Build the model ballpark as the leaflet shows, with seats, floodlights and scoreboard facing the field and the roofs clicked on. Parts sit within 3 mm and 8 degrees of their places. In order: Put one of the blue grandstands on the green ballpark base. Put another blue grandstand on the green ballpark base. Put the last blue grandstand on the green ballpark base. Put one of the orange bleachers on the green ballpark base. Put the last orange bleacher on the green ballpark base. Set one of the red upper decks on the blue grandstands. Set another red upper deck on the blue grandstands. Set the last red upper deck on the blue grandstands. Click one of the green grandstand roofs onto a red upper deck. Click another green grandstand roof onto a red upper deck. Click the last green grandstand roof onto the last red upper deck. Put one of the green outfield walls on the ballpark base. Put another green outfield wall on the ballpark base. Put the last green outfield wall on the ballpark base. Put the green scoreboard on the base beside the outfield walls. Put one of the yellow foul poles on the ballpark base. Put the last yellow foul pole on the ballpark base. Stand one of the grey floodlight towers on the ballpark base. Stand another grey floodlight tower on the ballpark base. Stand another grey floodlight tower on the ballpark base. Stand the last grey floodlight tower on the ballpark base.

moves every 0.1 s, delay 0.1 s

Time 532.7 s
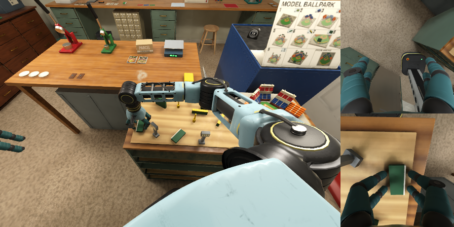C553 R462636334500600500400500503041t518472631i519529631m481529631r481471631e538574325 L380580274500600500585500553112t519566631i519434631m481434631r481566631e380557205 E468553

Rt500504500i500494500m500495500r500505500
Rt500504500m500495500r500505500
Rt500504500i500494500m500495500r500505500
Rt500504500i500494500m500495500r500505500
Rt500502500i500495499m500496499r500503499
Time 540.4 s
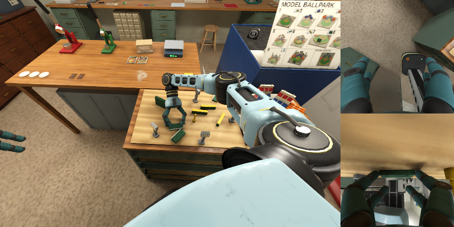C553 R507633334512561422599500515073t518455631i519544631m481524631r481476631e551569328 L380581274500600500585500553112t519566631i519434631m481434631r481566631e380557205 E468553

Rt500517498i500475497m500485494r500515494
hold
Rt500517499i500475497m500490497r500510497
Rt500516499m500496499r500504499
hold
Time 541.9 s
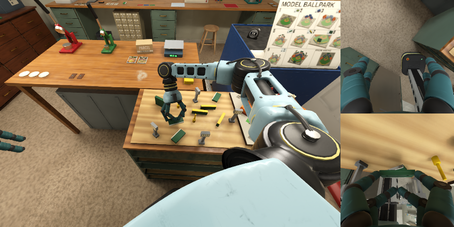C553 R507621334517583447595500531068t518458631i519542631m481508626r481492625e562559329 L380580274500600500585500553112t519566631i519434631m481434631r481566631e380557205 E468553

R498494499530482514500
R498496500529482515500
R497497500528482517500
R498498500527483518500
R498499501526483519500
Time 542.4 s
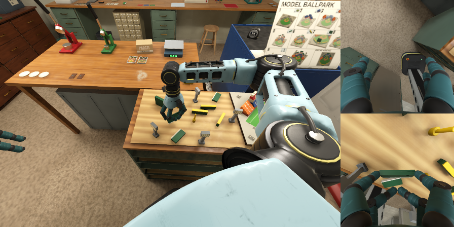C553 R506620336506599490584500554068t518458631i519542631m481508626r481492625e575554325 L380580274500600500585500553112t519566631i519434631m481434631r481566631e380557205 E468553

R498499501525483521500
R498500501524482522500
R498501501523482524500
R498502502522483524500
R499507502520484524500
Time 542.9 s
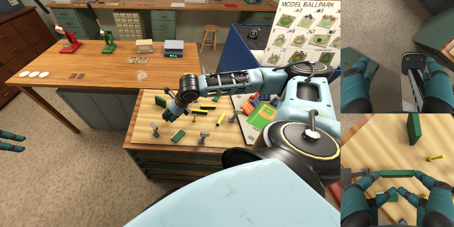C553 R504620338474594523568501574068t518458631i519542631m481508626r481492625e591553316 L380580275500600500585500553112t519566631i519434631m481434631r481566631e380557205 E468553

R499513502517485522500
R500522500511489515500
R501527499
R502523499502498503500
R501513499
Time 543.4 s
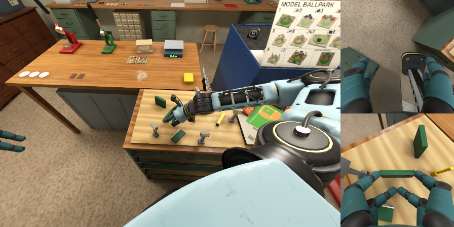C553 R502627339450580533555500584068t518458631i519542631m481508626r481492625e600553307 L380580275500600500585500553112t519566631i519434631m481434631r481566631e379557205 E468553

hold
hold
hold
hold
R501504500501500501500
R501509500
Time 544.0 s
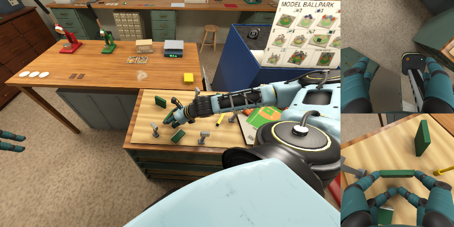C553 R502629338449580533555500584068t518458631i519542631m481508626r481492625e599554308 L380580275500600500585500553112t519566631i519434631m481434631r481566631e380557205 E468553

R501512499501501502500
R501511499502501502500
R500508499
R500506499
hold
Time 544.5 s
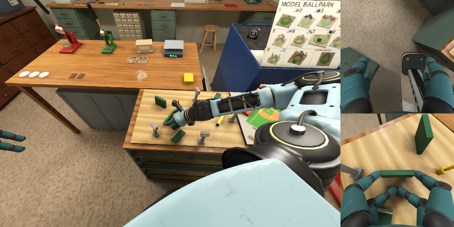C553 R503633339448578535555500583068t518458631i519542631m481508626r481492625e599555308 L380580275500600500585500553112t519566631i519434631m481434631r481566631e380557205 E468553

hold
R501500499
hold
hold
hold
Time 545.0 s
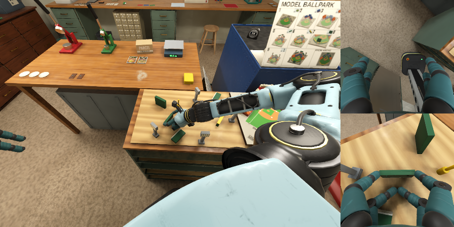C553 R503634339448578535555500583068t518458631i519542631m481508626r481492625e598556308 L380580275500600500585500553112t519566631i519434631m481434631r481566631e380557205 E468553

Rt500508500i500487499
R500498499t500501500i500501500
Rt500498500i500502500m500502500r500498500
R500497499t500496500i500504500m500505501r500495501
R501495499t500489500i500509500m500519503r500481503
R501491499t500481500i500518500m500539506r500461506
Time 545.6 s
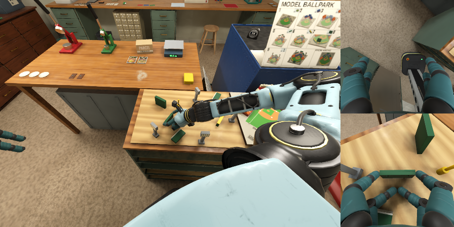C553 R502633339448578535555500583073t518456631i519545631m481509626r481490626e599555308 L380580275500600500585500553112t519566631i519434631m481434631r481566631e380557205 E468553

R500485499t500488500i500513500m500537505r500463505
R500479500t500498500i500504500m500528502r500472502
R500474500t500506500i500495500m500515500r500485500
R500474499m500507499r500493499
R500480499
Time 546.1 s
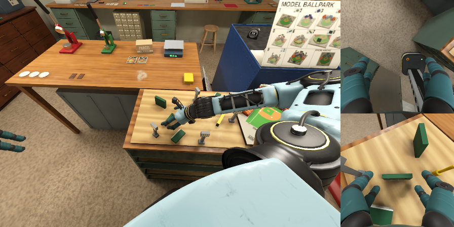C553 R503627339448578535555500583097t518444631i519557631m481549632r481451632e600553306 L380580275500600500585500553112t519566631i519434631m481434631r481566631e380557205 E468553

hold
Rm500501500r500499500
Rm500501500
hold
hold
R500498500499489498500t500502500i500497500m500496500r500504500
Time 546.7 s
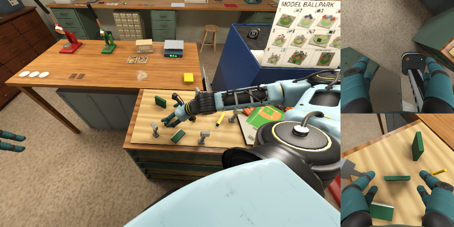C553 R502622339448578535555500583090t518447631i519553631m481553631r481447631e602552305 L380580275500600500585500553112t519566631i519434631m481434631r481566631e380557205 E468553

R499496502498477497500t500507501i500490501m500489501r500511501
R497494505498463495500t500503501i500496501m500496501r500504501
R495494507498453494500t500500499i500501500m500502500r500498500
R492494507499445494500t500497499i500504499
R490494506499440494500e468504533
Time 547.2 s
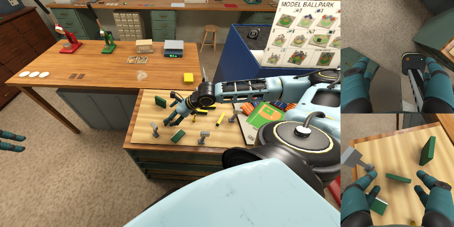C553 R502622340444582515524499597082t518451632i519548632m481547632r481452632e601552306 L380580275500600500585500553112t519566631i519434631m481434631r481566631e379557205 E468553

R489495505500438493500t500499500
R490495505502437493500
R490497504504437493500
R491498504505437494500
R491499503507437494500e443503528
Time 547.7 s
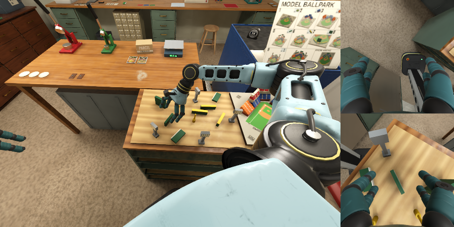C553 R499620342460587472441500581087t518448631i519552631m481551631r481449631e585554320 L380580275500600500585500553112t519566631i519434631m481434631r481566631e380557205 E468553

R491500503508438495500e444501523
R492501502509438497500e448499518
R493503502509438498500e454497513
R494505501510438499500
R494506501510438501500
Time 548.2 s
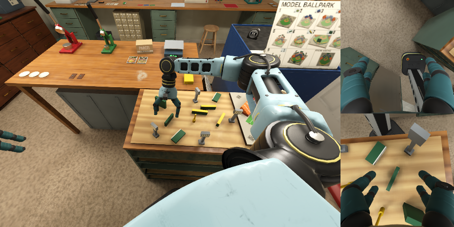C553 R496621343500593463400498496087t518448631i519552631m481551631r481448631e561554330 L380581274500600500585500553112t519566631i519434631m481434631r481566631e380557205 E468553

R495507501509440502500
R497507500508444503500
R499507500506453503500e491499501
R500507499504463503500e494496501
R500505499503476502500e498499500
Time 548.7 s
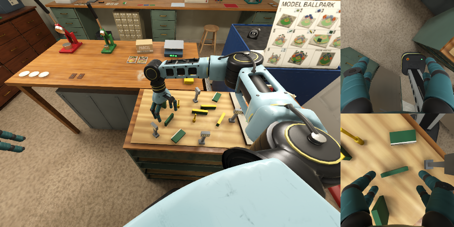C553 R494624344519597482433500426087t518448631i519552631m481551631r481448631e555554331 L380580274500600500585500553112t519566631i519434631m481434631r481566631e380557205 E468553

Re499500500
R500501499501495501500
R501500499
hold
hold
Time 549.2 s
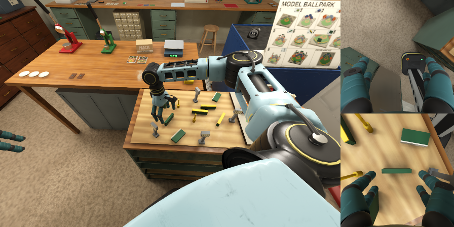C553 R494625344520597487446500416087t518448631i519552631m481551631r481448631e555554331 L380580274500600500585500553112t519566631i519434631m481434631r481566631e380557205 E468553

R501506500
R502513500
R502517500
R502517500
R501514499
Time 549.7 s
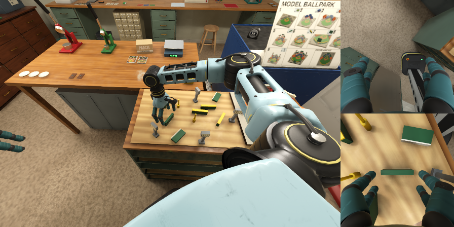C553 R494629344520597487446500416087t518448631i519552631m481551631r481448631e555555330 L380580274500600500585500553112t519566631i519434631m481434631r481566631e380557205 E468553

R501511499
hold
hold
hold
hold
Rt500506500i500494500m500495500r500505500
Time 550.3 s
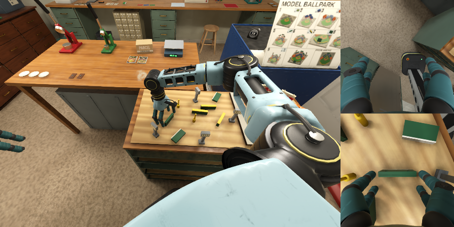C553 R495633344520597487446500416087t518448631i519552631m481551631r481448631e554557330 L380580274500600500585500553112t519566631i519434631m481434631r481566631e380557205 E468553

Rt500512500i500488500m500489500r500511500
Rt500512500i500488500m500489500r500511500
Rt500512500i500488500m500489500r500511500
Rt500499500i500501500m500489500r500511500
Rm500489500r500512500
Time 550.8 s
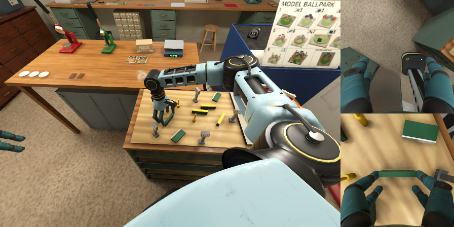C553 R495633344520597487446500416070t518458631i519544631m481540631r481460631e554557330 L380580274500600500585500553112t519566631i519434631m481434631r481566631e380557205 E468553

Rm500488500r500512500
Rm500488500r500512500
Rt500501500i500498500m500494499r500505499
Rt500508500i500489500m500493498r500507498
Rt500514499i500480499m500487496r500513496
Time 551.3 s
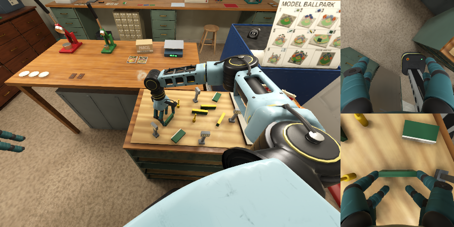C553 R495633344520597487446500416073t518456631i519545631m481525631r481474631e554557330 L380580274500600500585500553112t519566631i519434631m481434631r481566631e380557205 E468553

Rt500517498i500475497m500483494r500517494
hold
Rt500516498i500474497m500491497r500510497
Rr500504499
Rm500499500
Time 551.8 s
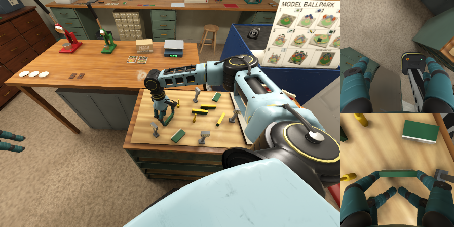C553 R495633344520597487446500416068t518460631i519544631m481509625r481492625e554557330 L380580274500600500585500553112t519566631i519434631m481434631r481566631e380557205 E468553

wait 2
R500491499
R501483499501500501500
R502479499505500508500
R504480497510500516500
R507486496515500523500
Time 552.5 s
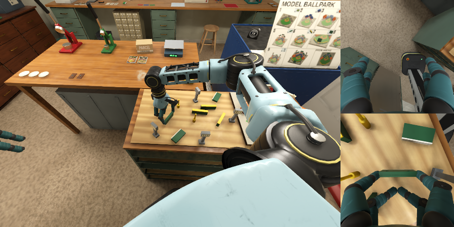C553 R495627344513599492446500416068t518460631i519544631m481508626r481492625e561555330 L380580274500600500585500553112t519566631i519434631m481434631r481566631e380557205 E468553

R508491495517500527500e558494483
R509495495518500529500
R508498494519500530500
R508499494519500530500
R508500494519500531500
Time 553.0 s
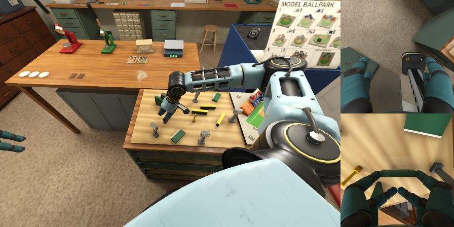C553 R496625343477596516445501416068t518460631i519544631m481508626r481492625e580554323 L380580274500600500585500553112t519566631i519434631m481434631r481566631e380557205 E468553

R508501494519500531500
R508502494519500530500
R508503493518500528500
R507504493515499525500
R505504493510498517500
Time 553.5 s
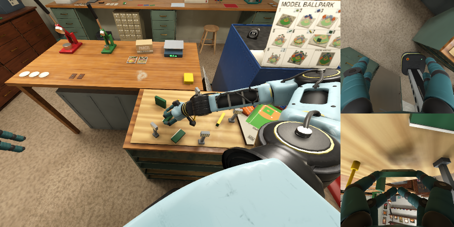C553 R498625343442571540444501417068t518460631i519544631m481508626r481492625e598554309 L380580275500600500585500553112t519566631i519434631m481434631r481566631e379557205 E468553

hold
hold
hold
hold
hold
